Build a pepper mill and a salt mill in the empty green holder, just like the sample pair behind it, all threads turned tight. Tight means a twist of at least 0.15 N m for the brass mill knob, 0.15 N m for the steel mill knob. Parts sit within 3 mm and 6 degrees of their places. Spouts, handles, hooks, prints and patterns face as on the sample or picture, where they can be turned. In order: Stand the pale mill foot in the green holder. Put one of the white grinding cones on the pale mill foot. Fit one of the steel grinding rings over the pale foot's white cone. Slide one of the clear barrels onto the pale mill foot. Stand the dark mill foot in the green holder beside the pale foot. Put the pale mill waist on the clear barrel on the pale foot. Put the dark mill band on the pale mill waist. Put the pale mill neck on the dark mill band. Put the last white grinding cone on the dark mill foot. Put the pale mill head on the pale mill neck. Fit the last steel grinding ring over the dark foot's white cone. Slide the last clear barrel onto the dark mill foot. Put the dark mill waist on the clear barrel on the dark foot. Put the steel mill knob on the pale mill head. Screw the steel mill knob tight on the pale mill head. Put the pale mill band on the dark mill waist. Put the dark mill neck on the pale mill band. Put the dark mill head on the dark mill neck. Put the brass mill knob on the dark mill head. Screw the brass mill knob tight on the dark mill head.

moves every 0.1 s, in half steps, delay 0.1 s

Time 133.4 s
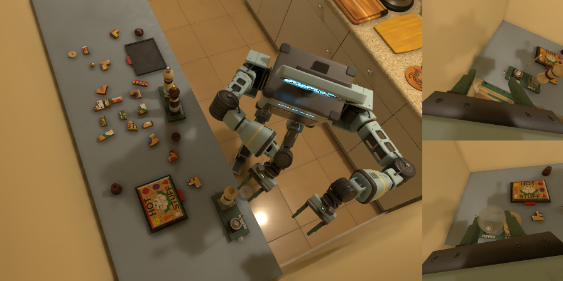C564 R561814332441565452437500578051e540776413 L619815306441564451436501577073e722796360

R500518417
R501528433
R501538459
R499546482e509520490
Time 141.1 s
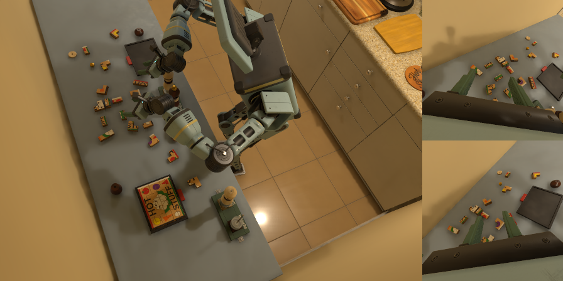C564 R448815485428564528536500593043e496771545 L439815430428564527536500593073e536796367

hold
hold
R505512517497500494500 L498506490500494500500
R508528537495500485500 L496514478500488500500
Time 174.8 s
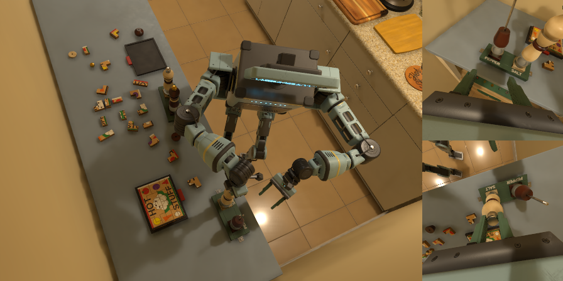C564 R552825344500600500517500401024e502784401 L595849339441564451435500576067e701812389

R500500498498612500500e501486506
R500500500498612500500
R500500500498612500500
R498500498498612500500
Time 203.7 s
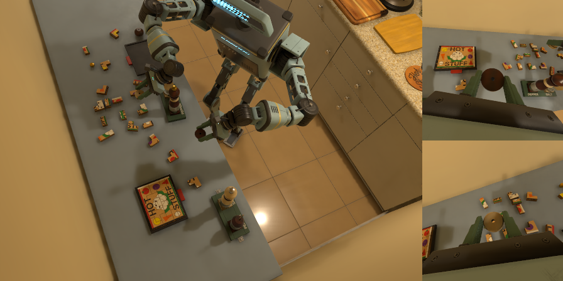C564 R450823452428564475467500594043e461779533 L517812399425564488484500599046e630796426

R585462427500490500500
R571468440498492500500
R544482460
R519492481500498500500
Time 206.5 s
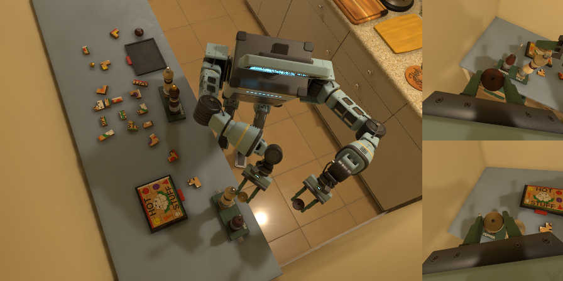C564 R564815330455564438419500558043e524778408 L621813324441564451436500577046e704796405

hold
hold
hold
hold
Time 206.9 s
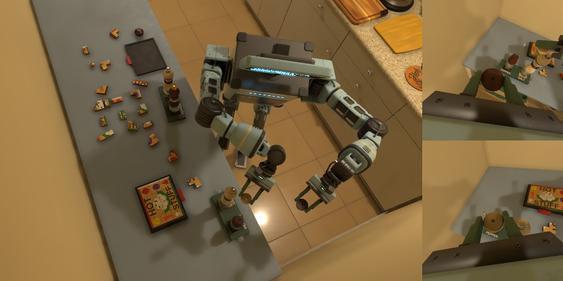C564 R563814331456564437418500558043e524777408 L620812325442564451436500577046e704796406

hold
hold
hold
hold
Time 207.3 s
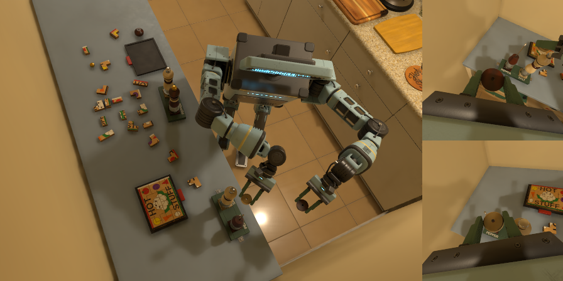C564 R564814331456564437418500558043e524778407 L621812325441564451436500577046e704796406

hold
hold
hold
hold
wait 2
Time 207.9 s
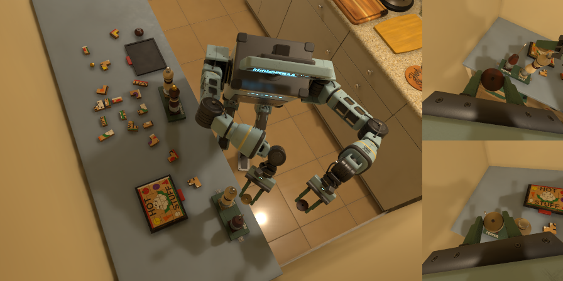C564 R564814331456564437418500558043e524778407 L621812325441564451436500577046e704796406

R497504482
R496508462
R494514448
R493516444
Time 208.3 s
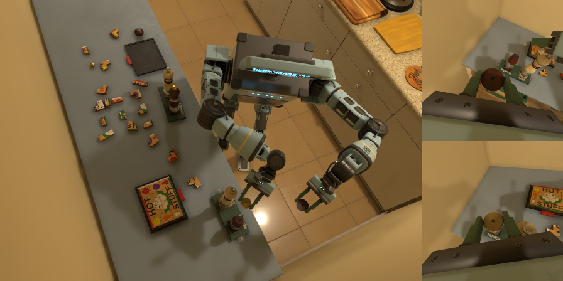C564 R563816324456564438419500558043e527780406 L621812325441564451436500577046e704796406

R495518458
R498514476
R500514490
R499514496
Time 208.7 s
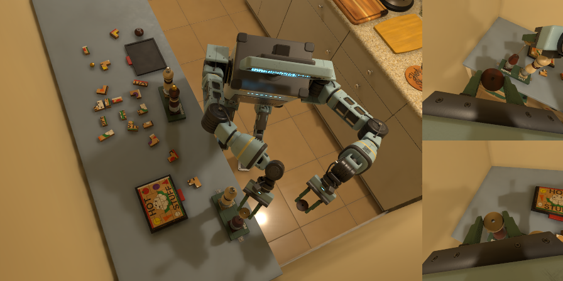C564 R562820317456564437418500558043e531784405 L621812325441564451436500577046e704796406

R500514500
R500514500
R500516500
R500518500
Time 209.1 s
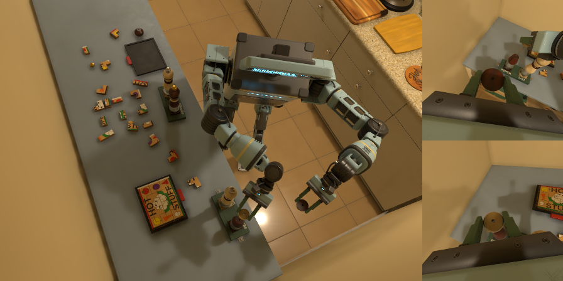C564 R562823317456564437418500558043e531786404 L621812325441564451436500577046e704796406

hold
hold
hold
hold
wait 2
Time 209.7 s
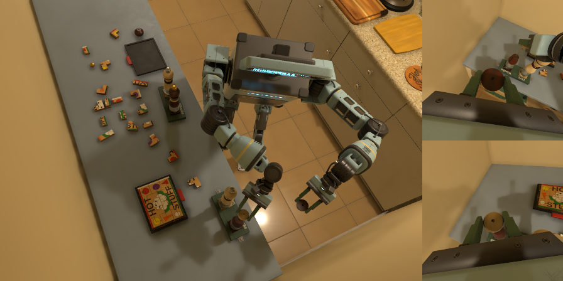C564 R562824317456564437418500558043e531786404 L621812325441564451436500577046e704796406

hold
R500532498
R500564498
R500580498
R500574500
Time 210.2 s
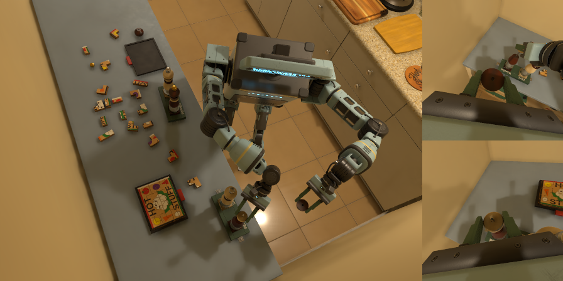C564 R562835317456564437418500558043e530792403 L621812325441564451436500577046e704796406

R500556502
R500534500500500500514
R500516500
hold
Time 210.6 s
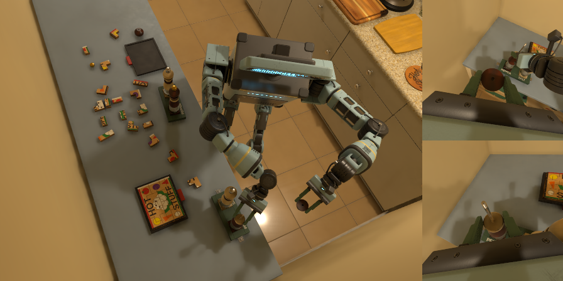C564 R562844317456564437419500558057e530796402 L621812325441564451436500577046e704796406

hold
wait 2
R515486520
R531474543500496500508 L498500500
R548472569500486500500 L482500503
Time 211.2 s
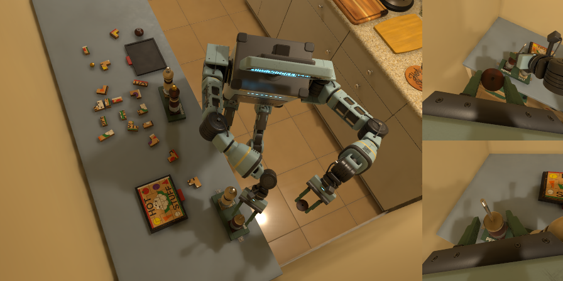C564 R564842320456564437418500558057e529794403 L621812325441564451436500577046e704796406

R555480586502474500500e467458509 L462500504
R556494592502462500500 L430500507
R556506596502452502500 L406498509
R556520594502450502500 L390500512
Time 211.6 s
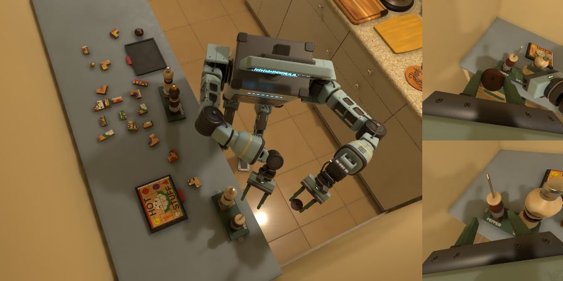C564 R576839339471564429407500537065e521787405 L610812326441565451436500577046e696794401

R558528594502448500500 L384500511
R558536594502448500500e470500505 L382502511500502500500
R556542592502448500500 L387500513e413480476
R555550590502446500500 L403498512
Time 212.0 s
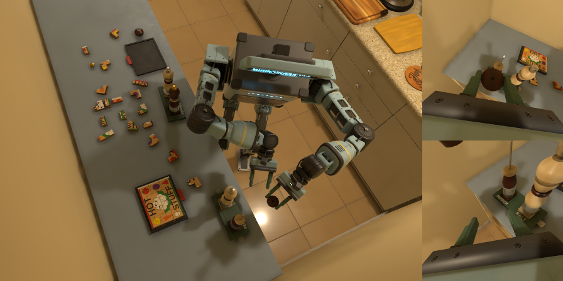C564 R589845359501564424400500499065e515787406 L584813328441565452437500577046e678791395

R553554589500448500500 L428498508498500500500
R551560587500450500500 L454504506
R545554576502454500500e501526496 L478500502
R534542557502466500500e501518496
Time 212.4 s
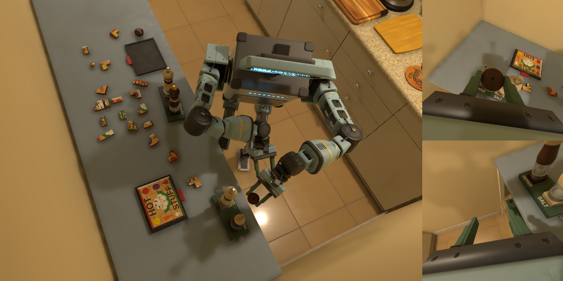C564 R600856378529564429408500462065e514794405 L570813330441564451437500577046e669790393

R522526537500478500500
R511514516
R503502506 L500496500
hold
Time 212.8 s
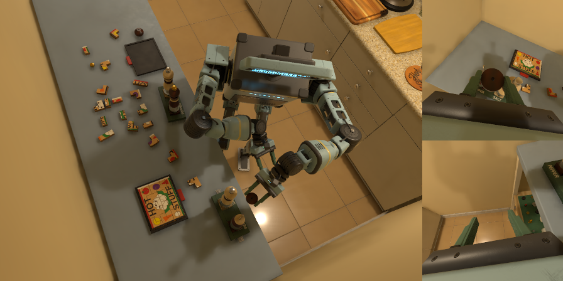C564 R604861385539564434414500449065e514796404 L570812330441564451437500577046e668790393

hold
R500500498
hold
hold
hold
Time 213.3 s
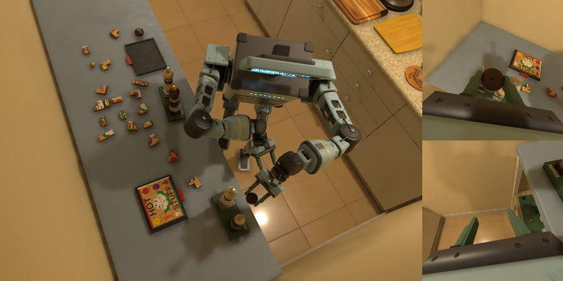C564 R604861385539564434414500450065e514796404 L570812330441564451437500577046e668790393

L491504481
L482508462
L473512450
L473514446
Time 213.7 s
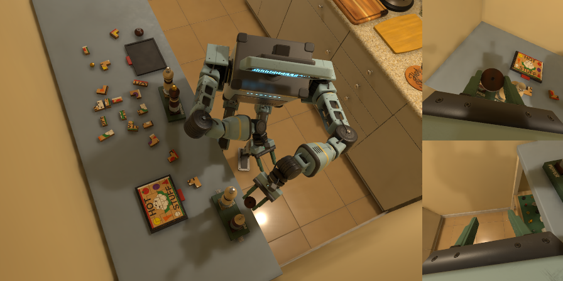C564 R604861385539564434414500450065e514796404 L567814323441565452437500578046e661792392

L481516457
L490516473
L496514488
L497514496
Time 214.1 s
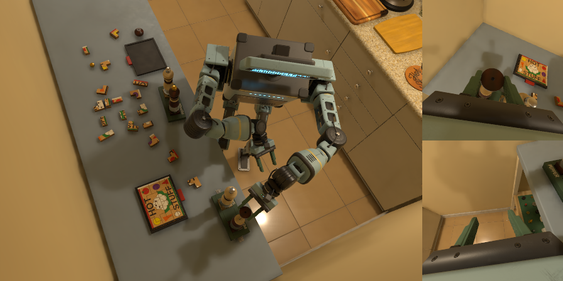C564 R604861385539564434414500450065e514796404 L564818316441565452437500577046e654795391

L500514500
L500514500
L500516500
L500518500
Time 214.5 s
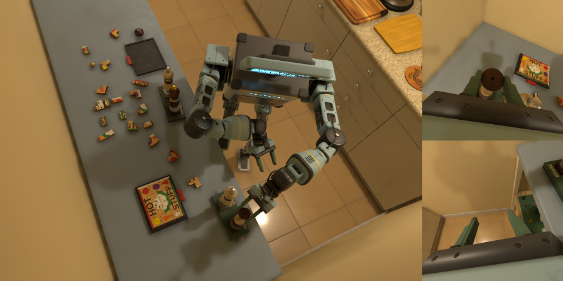C564 R604861385539564434414500450065e514796404 L563821316441564451437500577046e654797391

hold
hold
hold
L500528500
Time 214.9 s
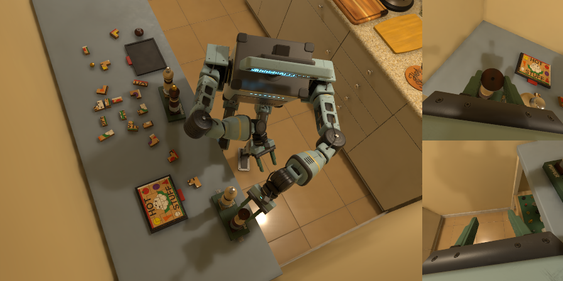C564 R604861385539564434414500450065e514796404 L563822316441564451437500577046e655797391

L500556500
L500568500
L500560500500500502500
L500546500
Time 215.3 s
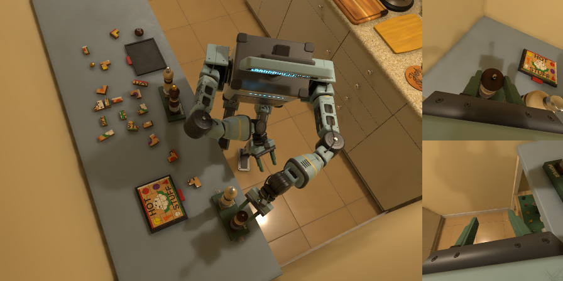C564 R604861385539564434414500450065e514796404 L563835316441564452437500577046e656804390

L500528500500500500515e500508500
L500514500e498498500
hold
hold
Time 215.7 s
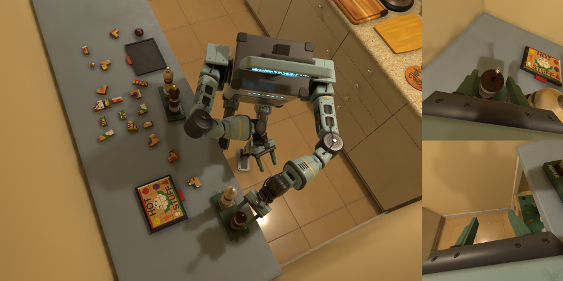C564 R604861385539564434414500450065e514796404 L563839316441564452437500577061e656805390

hold
hold
R500478500 L517488515
R500452500 L539474528500500500474
R502418500 L570464533507498495500
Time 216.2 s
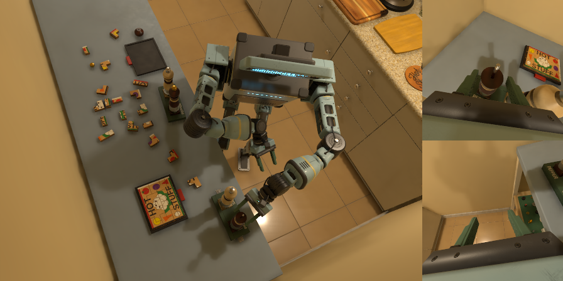C564 R604856385539564434414500450065e513793405 L567836319441564451437500577061e662803391

R502392500 L592468531516496489500
R502374498e483402535 L613470520524492484500
R502374500e486402541 L623480508531488479500
R502386500e486424539 L628488503534488474500
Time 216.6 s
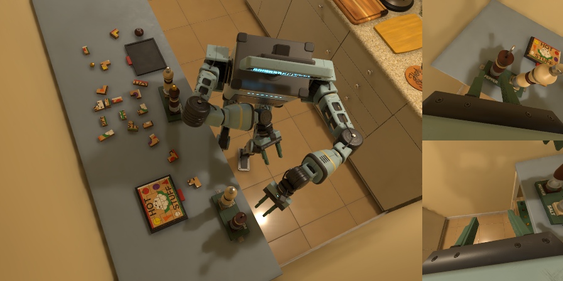C564 R604830385539564434414500449065e510775411 L590830324451577460432495573035e676796393

R500404498 L632494503534486472500
R500440500502500502500 L632506505534486472500
R500468500 L632512503534484472500
R500488498500500500500 L632522503532484470500
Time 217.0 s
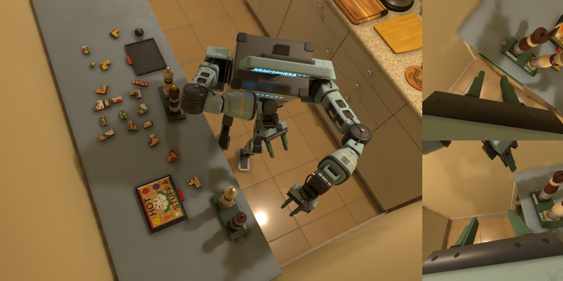C564 R604816385538565435414500449065e508767416 L619831325472593477423493563035e682792396

R500496498 L628528503530484471500
L622532504528484471500
L610532504524486474500
L579526501517490481500
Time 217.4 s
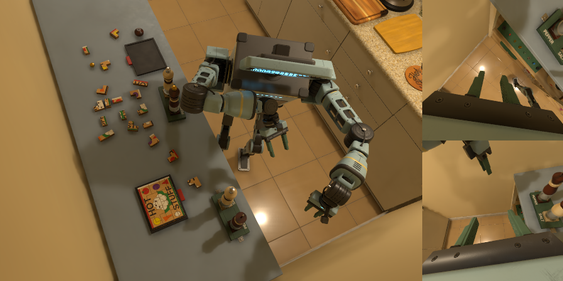C564 R604815385539565434414500449065e508767416 L645837326493600495415497553035e684792396

L553516501510492486500
L524508500505496493500
R500500500
hold
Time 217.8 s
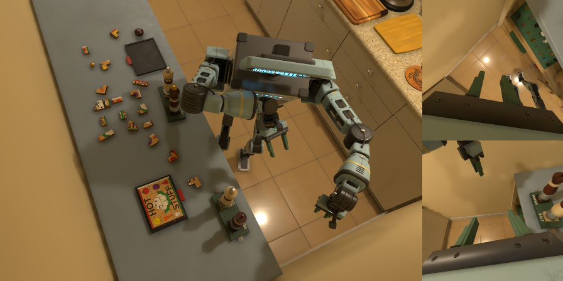C564 R604815385539565434414500449065e508767416 L652839326499600500413500550035e683793396

hold
B499500499
B494498493
B484495481
B471491468
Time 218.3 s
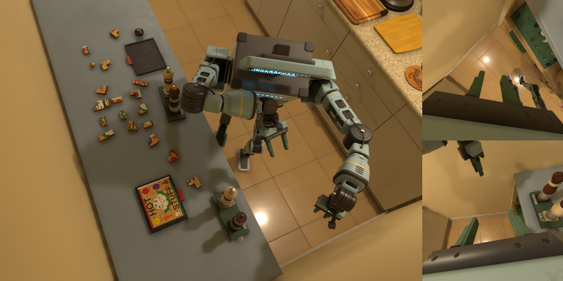C564 R603816386538565434413500451065e505767422 L650840326499600500414499551035e680793397

B460488456
B451487445
B444486437
B440485433
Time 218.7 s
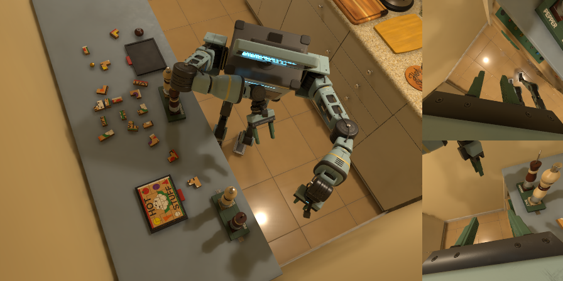C564 R583815405528565429407500464065e492767458 L621840339499600500422500563035e660793406

B438484431
B439484431
B442485434
B447486439
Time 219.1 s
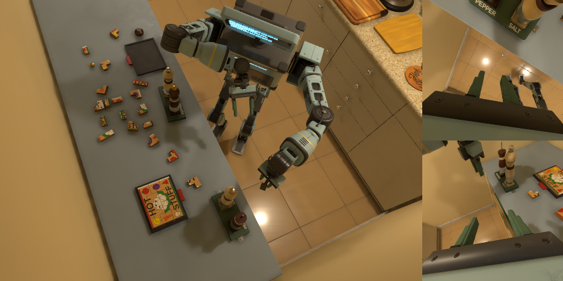C564 R562815438513564425401500484065e483767508 L585839366500600500437500578035e637793422

L504502497500500500500 B454488447
B464490459
B474492470
B486496483
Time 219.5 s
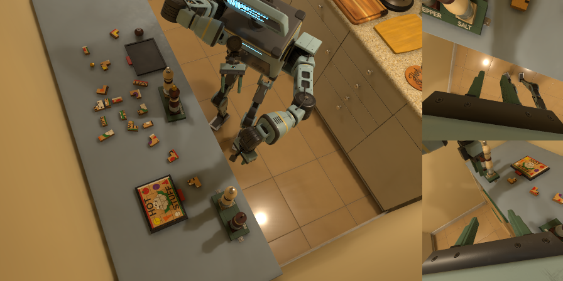C564 R551815463501564424400500499065e483767540 L564839388500600500449500586035e624793434

B496498493
B502497493
B505493485
B506488474
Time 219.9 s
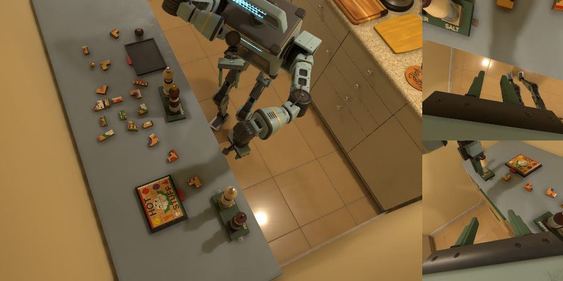C564 R548815466498565424400500502065e481767545 L558840390500600500452500588035e619793434

B507484465
B508480456
B510477449
B511474441
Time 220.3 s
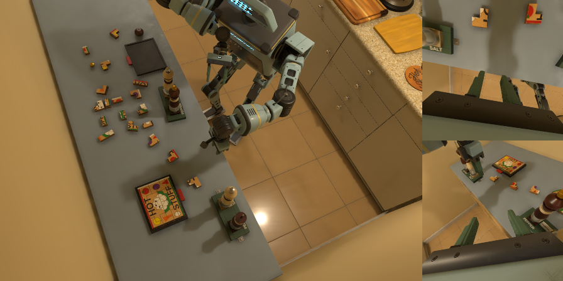C564 R529815475490565424401500514065e470767562 L530839398500600500463500593035e593793435

B512471436
B513468430
B514466426
B515465422
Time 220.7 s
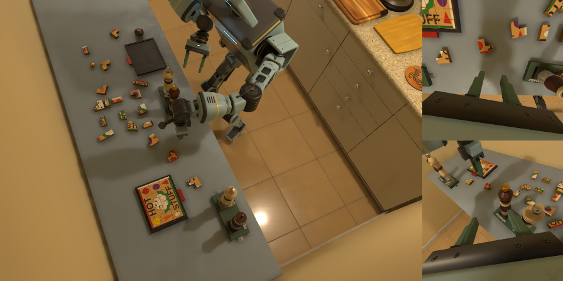C564 R498815494475565428406500533065e458767593 L484839419500600500482500598035e552793443

B515464420
B515464420
B515464420
B514464420
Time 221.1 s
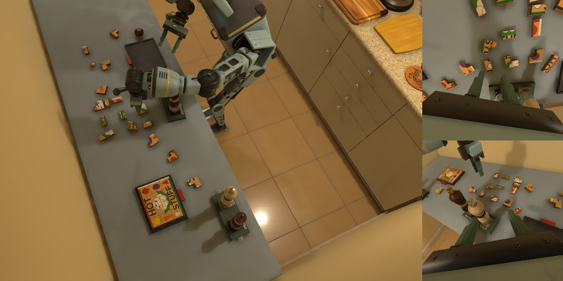C564 R467815525458565436416500555065e453767631 L436840456500600500506500600035e507793463

B514465422
B514467426
B513469431
B512471436
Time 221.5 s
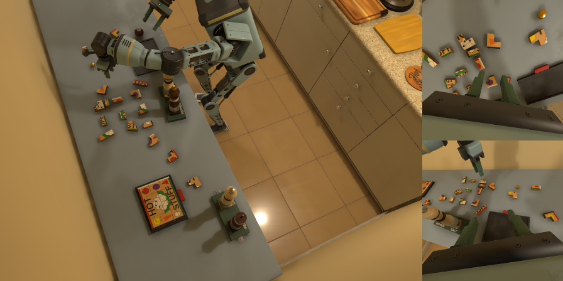C564 R446815561445565448431500573065e457767666 L399839501500600500529500596035e471793490

B511474442
B510477449
B509481457
B507485465
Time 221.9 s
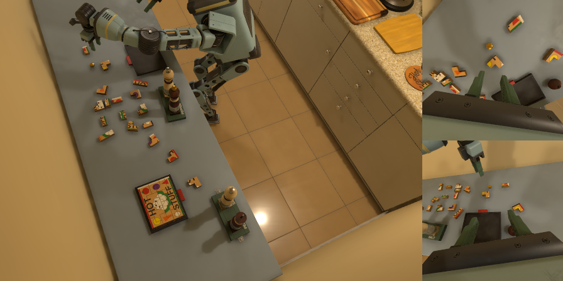C564 R437815590436565458445500583065e464767690 L380839539500600500545500589035e450793514

B505489474
B504493483
B502497492
hold
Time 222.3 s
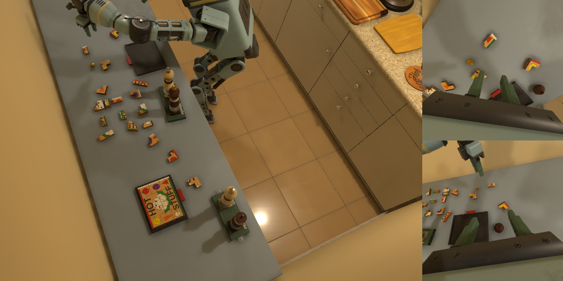C564 R434815603434565462451500587065e467767698 L374839556500600500551500586035e443793524

hold
hold
hold
hold
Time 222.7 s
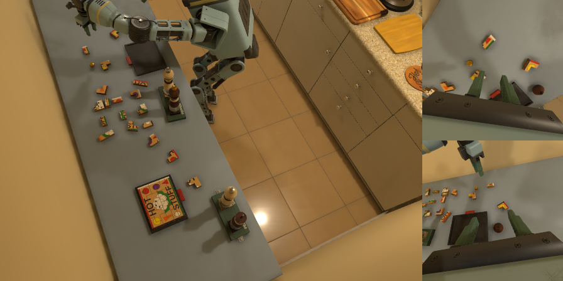C564 R434815602434565463451500587065e467767698 L374839555500600500551500586035e444793523

hold
hold
R502522500 L497516484
R502548500 L494534464
